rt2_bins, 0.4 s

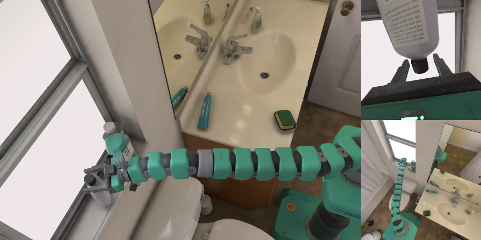R 896 502 773, 86 50 -11, -50 86 -1, 62. Camera 312 770 1759, 32 -49 -81, -91 -39 -12

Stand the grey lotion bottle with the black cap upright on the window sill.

0 115 121 134 128 128 128 112
